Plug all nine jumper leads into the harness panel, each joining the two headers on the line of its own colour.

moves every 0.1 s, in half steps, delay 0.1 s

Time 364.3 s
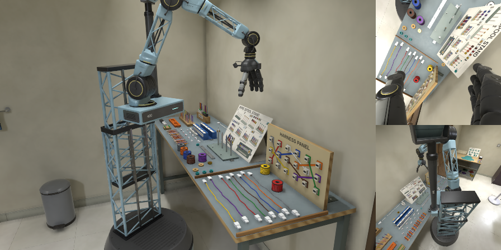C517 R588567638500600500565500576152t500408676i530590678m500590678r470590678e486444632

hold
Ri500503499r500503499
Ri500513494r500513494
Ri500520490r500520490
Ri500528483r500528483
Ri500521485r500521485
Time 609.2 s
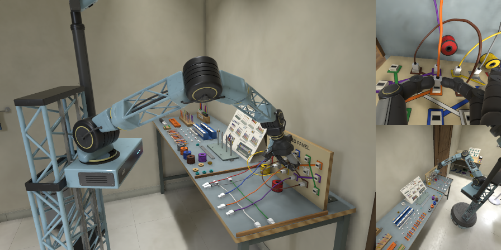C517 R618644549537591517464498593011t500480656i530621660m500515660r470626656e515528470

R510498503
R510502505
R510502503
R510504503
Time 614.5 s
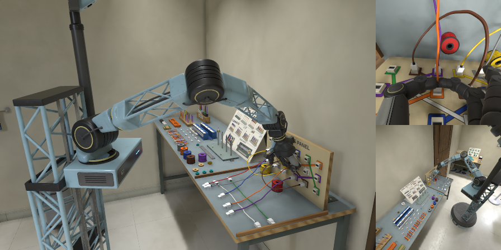C517 R621647550538591515467498594000t500488655i530607670m500509658r470605672e518531473

Ri500492505
Ri500492504
R522494509t500519487i500498501m500468475r500504497
R512498504t500507495i500511494m500484489r500505496
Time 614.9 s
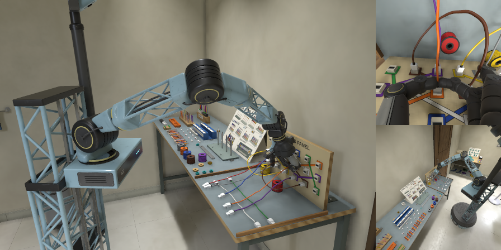C517 R621647550538591515467498594000t500488655i530597675m500509658r470607671e518530473

R504500500t500493502i500523485m500505500r500514489
R502498499t500488502i500522485m500514502r500514489
R495488498t500487504i500515489m500516503r500513490e497500491
R486474497t500488503i500508493m500514502e489488487
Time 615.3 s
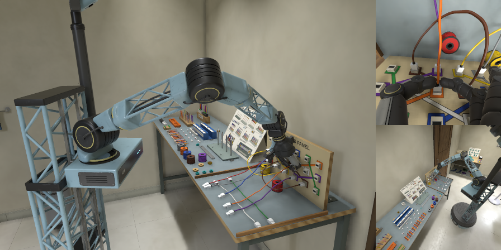C517 R621646550538591515466498594018t500478657i530621660m500519659r470614666e517529472

R473458495500510500500t500496501m500504501r500506495e478458499
R457442499500528500500i500502498r500505496
R446448505500542500500i500503497m500498500r500505496
R445472508501550502500t500501500i500503497r500505496
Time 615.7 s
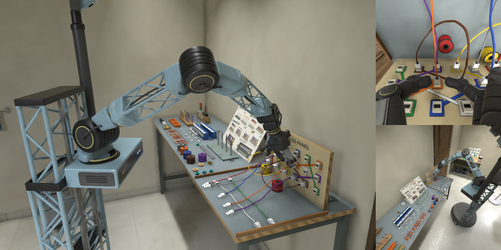C517 R614637550540591511479498598027t500474658i530621660m500524660r470618663e513520473

R450494510501552502500t500501500i500505496m500499500r500505495e480444567
R450500510499554503500r500504496e485456569
R447498511498560501500i500504496r500504496e486460571
R443498513500562500500i500501499
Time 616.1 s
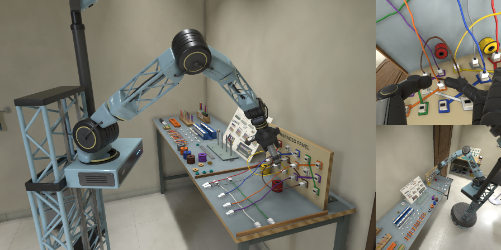C517 R602635551541591493523497597025t500475658i530625657m500523660r470621661e506504491

R441500513500566500500
R437502513499574503500
R431502515499582503500e500492568
R425502515498586501500r500505496e503498561
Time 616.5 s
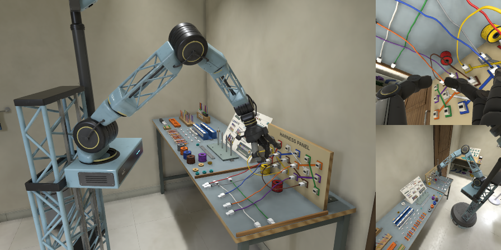C517 R588635554532591474570496572025t500475658i530625657m500523660r470621660e505500506

R422502514498588501500
R420500515498590501500r500503497
R419502517501590502500
R418504515501590502500e505508530
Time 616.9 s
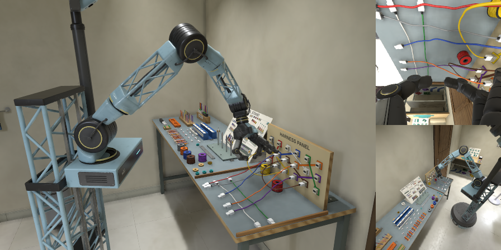C517 R571636556511591460599495515025t500475658i530625657m500523660r470625657e505499517

R418508513499590503500e508512521
R419514513499590503500e507512514
R418522515499588503500e508510510
R418538515499588503500e512514504
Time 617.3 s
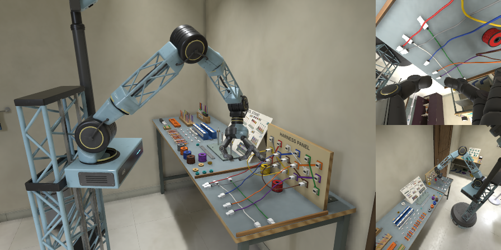C517 R553638559485591461588494452025t500475658i530625657m500523660r470625656e505501520

R422554514501586502500e516518498
R426572513501580502500e521526494
R431582511501574502500e525530493
R446586509501560502500e528536494
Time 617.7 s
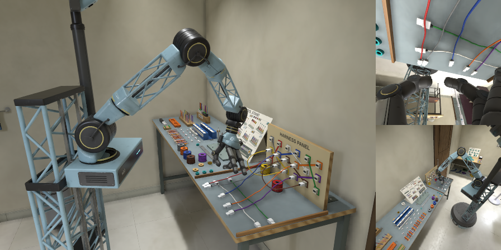C517 R537652562465590475546494412025t500475658i530625657m500523660r470625656e509505520

R460580508501544502500e528538494
R474560505503528501500
R485538501502516499500
R496516500
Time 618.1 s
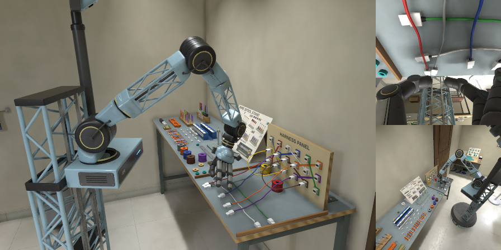C517 R531665563460590484524494403025t500475658i530625657m500523660r470625656e513511520

hold
R500500500
hold
R500496500500496500500t500502500m500498500
R500482500500486500500t500502499i500499501m500496498r500498501
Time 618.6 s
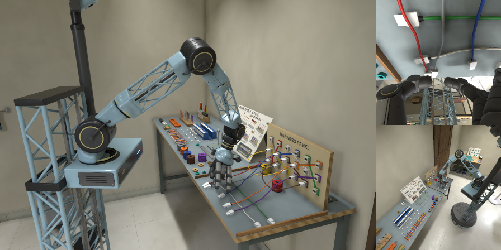C517 R530666563460590484525494403024t500475658i530625657m500522660r470625656e513512520

R498468501502472499500t500501500i500499500m500499500r500500501
R496458501501448497500t500501499m500497499
R496456500501428497500t500505497i500495504m500491496r500497503e472464521
R496458501501414497500t500501500i500501499m500500501r500501500e469462520
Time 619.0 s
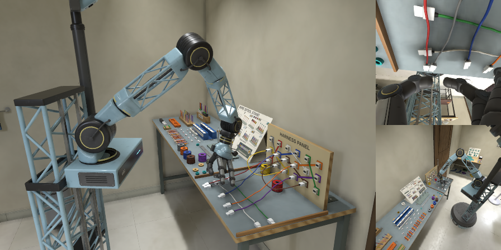C517 R530658563469591473556495418017t500477657i530623658m500518658r470624657e509505523

R496460500503408497500i500502499e466460517
R494466500503406497500e462458514
R494474500503406497500e462460508
R496488500504406499500m500501500e467466504
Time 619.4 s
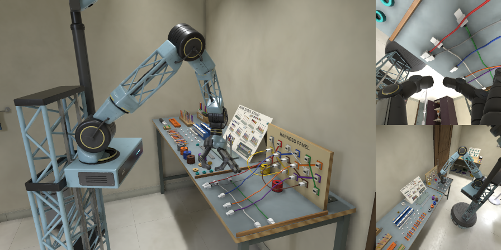C517 R530652563491592463593495464019t500478657i530625657m500520660r470625657e503499525

R496498500504404499500e471472498
R494506500504404500500
R493510498504406500500
R493512498503406501500e480478482
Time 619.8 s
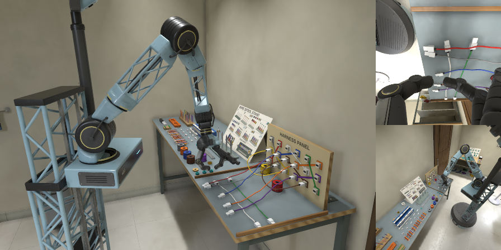C517 R530652563519593469591495541020t500478658i530625657m500520660r470625657e496491524

R493512498503406501500e484482474
R493512498503406503500e487484466
R493514498503406503500
R493514498503406503500
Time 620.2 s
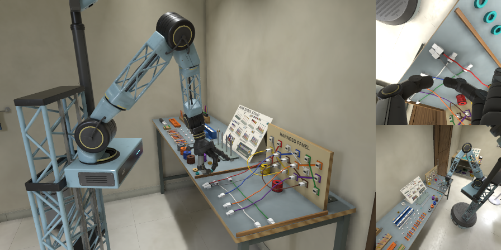C517 R529654564531594486551496586020t500478658i530625657m500520660r470625657e493489520

R493514498504406505500
R494512496502406506500
R496512495501406504500
R496512495501406504500
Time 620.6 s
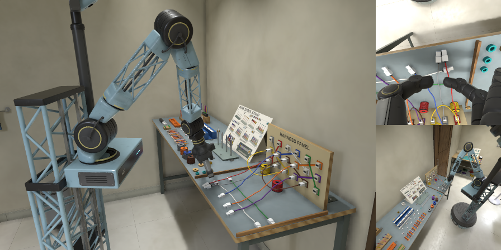C517 R527657564529595509483496598020t500478658i530625657m500520660r470625657e492487512

R497514497500406504500
R497514497499406503500
R496512500498406501500
R496512495498408501500e499502556
